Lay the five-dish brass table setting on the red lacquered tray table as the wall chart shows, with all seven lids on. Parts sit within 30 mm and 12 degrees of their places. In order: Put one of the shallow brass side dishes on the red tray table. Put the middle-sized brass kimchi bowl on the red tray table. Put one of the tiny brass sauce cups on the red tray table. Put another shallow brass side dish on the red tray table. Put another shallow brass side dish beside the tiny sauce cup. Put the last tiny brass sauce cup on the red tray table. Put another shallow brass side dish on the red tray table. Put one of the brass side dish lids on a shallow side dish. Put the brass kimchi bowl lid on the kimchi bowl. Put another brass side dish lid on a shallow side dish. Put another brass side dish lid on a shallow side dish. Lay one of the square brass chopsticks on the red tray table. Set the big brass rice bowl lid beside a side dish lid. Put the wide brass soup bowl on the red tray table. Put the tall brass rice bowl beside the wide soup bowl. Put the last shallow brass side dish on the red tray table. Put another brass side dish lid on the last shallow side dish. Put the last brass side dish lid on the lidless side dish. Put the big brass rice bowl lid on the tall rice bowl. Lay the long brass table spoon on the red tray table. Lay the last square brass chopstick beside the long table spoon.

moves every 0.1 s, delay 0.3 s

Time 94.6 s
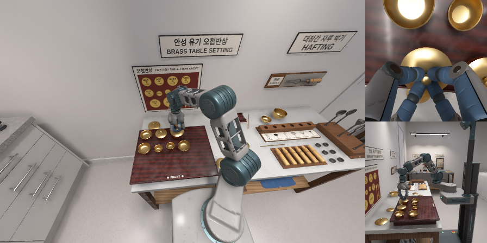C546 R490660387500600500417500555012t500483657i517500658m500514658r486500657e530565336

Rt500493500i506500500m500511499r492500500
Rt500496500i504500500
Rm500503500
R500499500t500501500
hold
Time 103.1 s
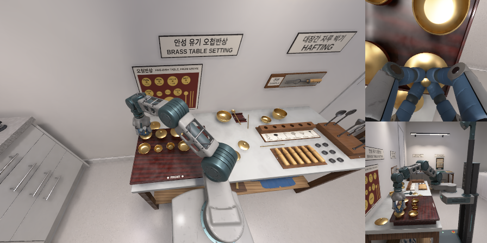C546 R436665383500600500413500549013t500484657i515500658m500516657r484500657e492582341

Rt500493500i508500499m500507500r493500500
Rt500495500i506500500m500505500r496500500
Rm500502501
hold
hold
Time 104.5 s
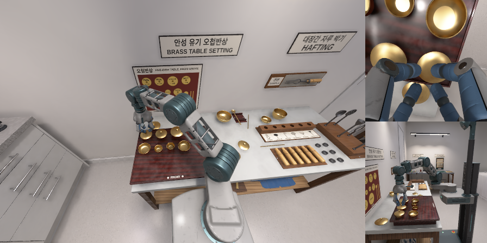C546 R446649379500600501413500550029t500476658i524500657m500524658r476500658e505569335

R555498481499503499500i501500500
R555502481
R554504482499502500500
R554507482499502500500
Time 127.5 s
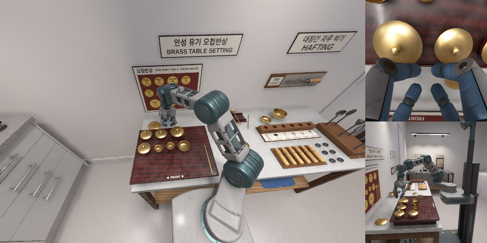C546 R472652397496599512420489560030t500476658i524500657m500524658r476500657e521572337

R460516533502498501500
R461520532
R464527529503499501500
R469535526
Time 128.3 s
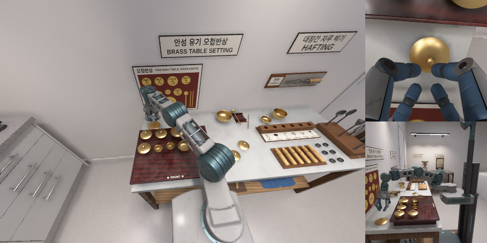C546 R442670422495599516419487557030t500476658i524500657m500524658r476500657e489600355

hold
hold
R499500500
hold
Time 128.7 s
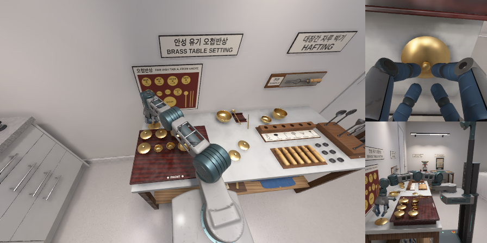C546 R440676423494598517419486557030t500476658i524500657m500524658r476500657e488605355

hold
R500508500
R499516500
R499520500
R500517500t500506500i495500500m500495500r504500500
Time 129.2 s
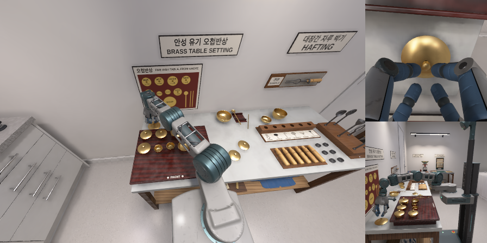C546 R440676423494598517419486557030t500476658i524500657m500524658r476500657e487605355

R501514500
R501511501t500506500i495500500m500495500r505500500
Rt500506500i495500500m500495500r505500500
Rt500505500i495500500m500495500r505500500
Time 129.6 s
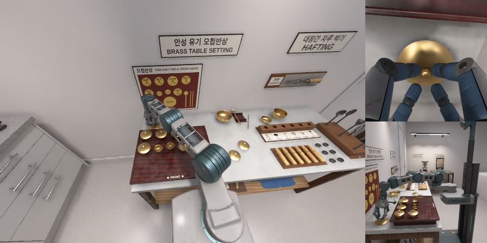C546 R440683423494598517419486557025t500478658i523500658m500523658r477500657e487609356

Rt500505500i495500500m500495500r505500500
Rt500499500i499500500m500499500r505500500
Rr505500500
Rt500504498i494500497m500494497r503500498
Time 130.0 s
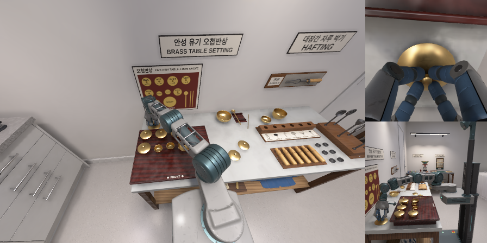C546 R440685423494598517419486557013t500485658i517500658m500517658r483500657e487609356

R500502500t500511495i486500493m500485493r511500493
Rt500516492i478500488m500478488r519500488
Rt500516492i477500487m500476487r521500487
R500495500
R500485500
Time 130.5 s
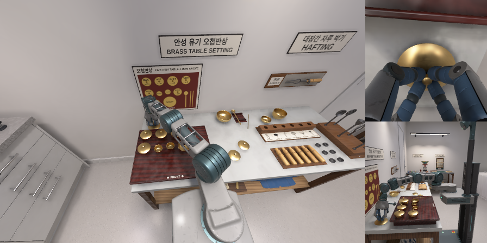C546 R440685423494598517419486557011t500486657i516500657m500516658r486500657e487609356

R504470499
R511457496
R519452493e522465494
R528455489500501500500e531465491
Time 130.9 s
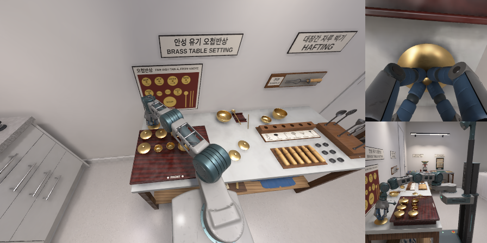C546 R440682423494598517419486557010t500487657i515500657m500515658r486500657e488605355

R536461486
R541466484500502500500
R544471483
R547475481499502500500
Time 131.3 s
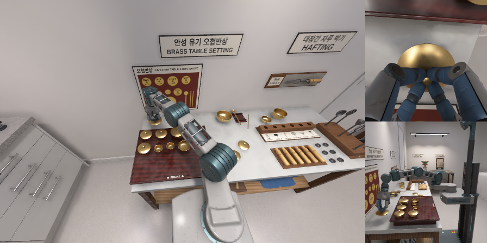C546 R449663420494598517419485557010t500487657i515500657m500515658r486500657e500590352

R549479481
R550482481499502500500
R550486480
R550488480499502499500
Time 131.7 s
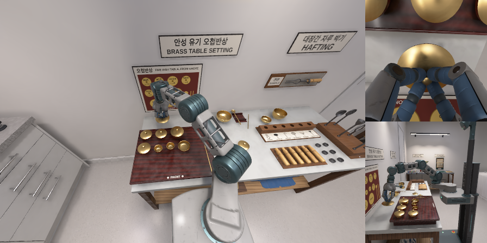C546 R468652412494598518421484559010t500487657i515500657m500515658r486500657e518576344

R551491480499502499500e539485477
R551493480499502500500e539486477
R552495480
R551496480499502500500
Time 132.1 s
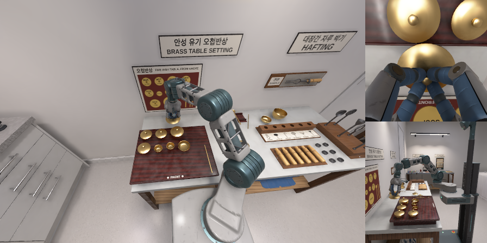C546 R488646404495598518422485561010t500487657i515500657m500515658r486500657e535567334

R551499480
R552501480499502500500
R552503480
R551505480500502499500
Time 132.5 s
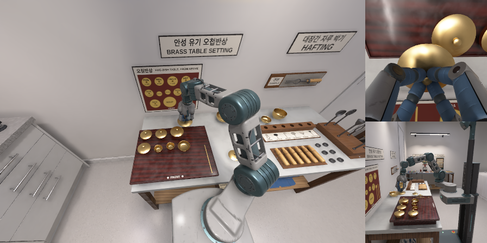C546 R510645396495598518424485563010t500487657i515500657m500515658r486500657e550561323

R550508480500502499500
R550510480499502500500
R550514481499502500500
R549518481
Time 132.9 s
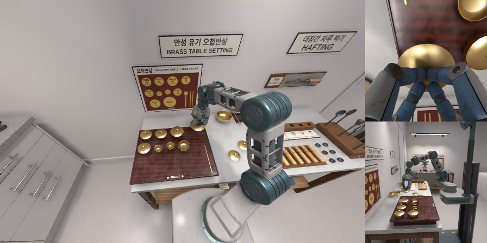C546 R531647387496598518426485565010t500487657i515500657m500515658r486500657e562557313

R545523482500502500500
R542529483e516505492
R535537486e512510502
R526544490500501500500e508513511
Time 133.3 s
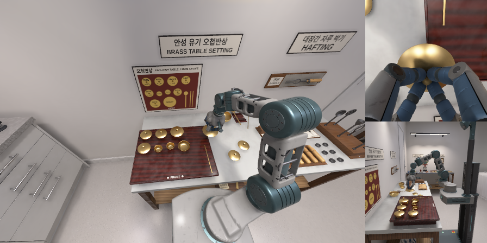C546 R552653379496598518427485567010t500487657i515500657m500515658r486500657e571556306

R515548495
R506548497
R501539499i478499488m501477486r520499488
R499527500
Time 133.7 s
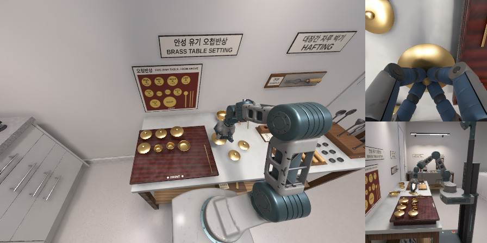C546 R565670374496598518428485568010t500487657i515500657m500515658r486500657e575560309

R500514500
R500505499
hold
hold
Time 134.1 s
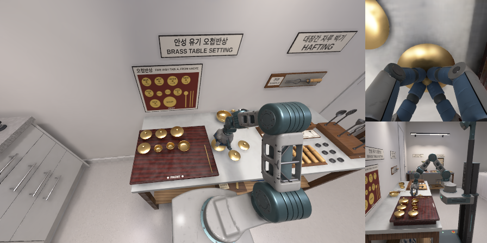C546 R566685374496598518428485568010t500487657i515500657m500515658r486500657e574565317

hold
Rt500508496i489499494m500488493r511499494
Rt500499500i499500500m500500501r501500500
Rt500498500i502500500m500502500r498500500
Rt500496500i504500500m500504500r496500500
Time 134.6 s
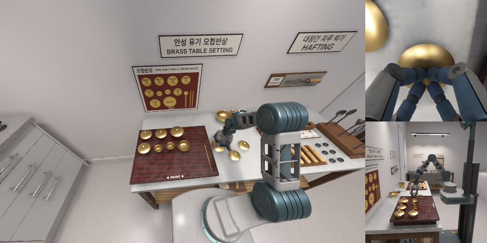C546 R566685374496598518428485568010t500487657i515500658m500515658r486500657e574566317

Rt500491499i508500499m500508499r491500499
Rt500491500i508500499r491500500
Rt500494500i504500500m500504500r495500501
R500500501t500499500m500501500r498500501
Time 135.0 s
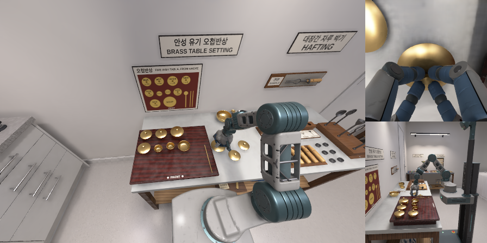C546 R566685374496598518428485568019t500482657i520500658m500520658r482500657e574566317

hold
hold
R500494500
R500485502
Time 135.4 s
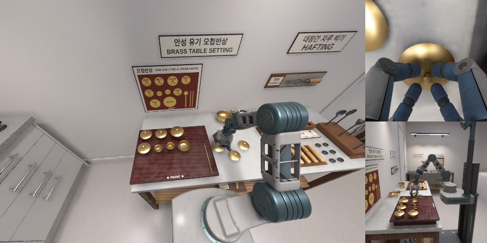C546 R566685374496598518428485568029t500476657i524500658m500524658r476500658e574566317

R501472506
R503459512
R504452517t500488500i512500500m500512500r488500500
R505451520t500476500i524500500m500524500r476500500
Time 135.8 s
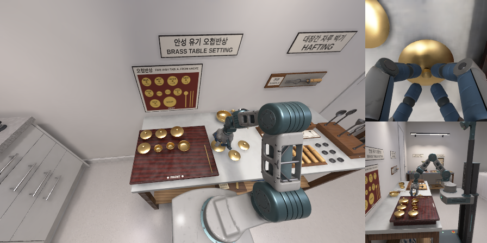C546 R566679375496598518428485568028t500477657i524500658m500524658r476500658e574563314

R505458520t500471501i534500500m500534500r466500500
R505470518t500469500i532500499m500531499r468500499
R504483512t500480500i521500499m500521499r479500499
R501493506
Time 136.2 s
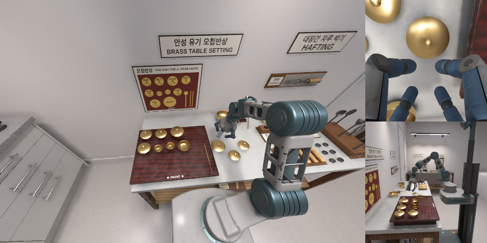C546 R568660383496598518428485568069t500456658i543500658m500544658r457500658e576558309

hold
hold
hold
hold
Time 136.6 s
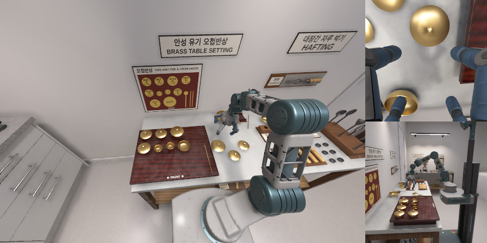C546 R569655386496598518428485568109t500436658i564500657m500564657r436500657e576558310

B498500504
B495500510
B492500519
B489500526
R499500500 B486500534
B483499540
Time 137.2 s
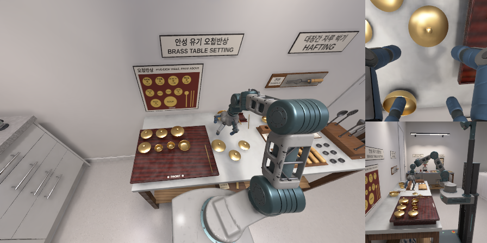C546 R569655386496598518428485568109t500436658i564500657m500564657r436500657e575558310

B480499547
R499500500 B477499551
B474499556
B472498563
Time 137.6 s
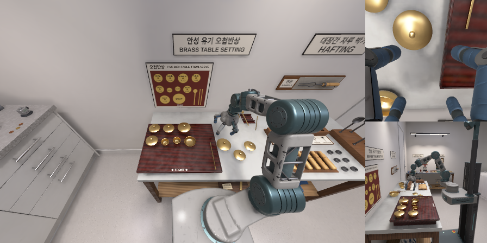C546 R569655386496598518428485568109t500436658i564500657m500564657r436500657e575558310

B470498568
B468498571
R500500500 B467498573
B466497578
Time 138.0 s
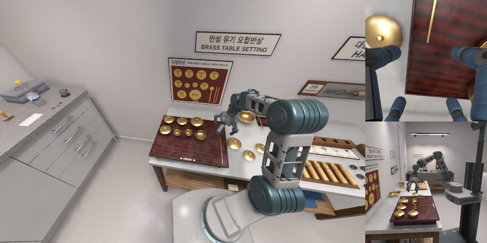C546 R569655386496598518428485568109t500436658i564500657m500564657r436500657e574558310

B464497581
B463497581
B463497581
B464497582
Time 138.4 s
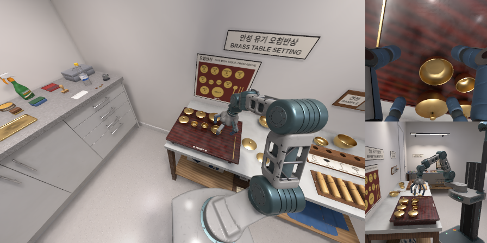C546 R569655386496598518428485568109t500436658i564500657m500564657r436500657e574558309

B464497582
B464497581
B464497579
B466497577
